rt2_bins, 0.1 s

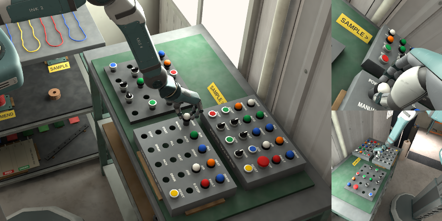R 605 -226 101, 0 0 -100, 91 -41 0, 21, tips 15 28 124, 21 64 125, 4 65 126. Camera -113 -1072 1276, 41 56 -72, 82 -58 2

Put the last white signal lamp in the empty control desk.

0 128 128 123 128 128 128 238 128 128 128 128 128 128 128 128 128
